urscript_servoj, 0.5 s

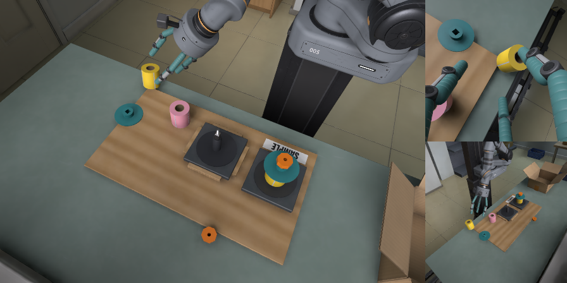R joints -39 116 42 117 3 -19 124, 296 -401 128, 14 -59 -80, -29 -79 53, 88. Torso joints 743. Camera 774 -25 687, -48 -21 -85, -44 90 3
servoj([-0.6797, 2.0324, 0.7390, 2.0452, 0.0461, -0.3370, 2.1624])
rq_move(80)
set_torso([0.743])

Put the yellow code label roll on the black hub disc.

servoj([-0.4592, 1.9164, 0.8801, 1.8543, 0.1222, -0.2954, 1.9274])
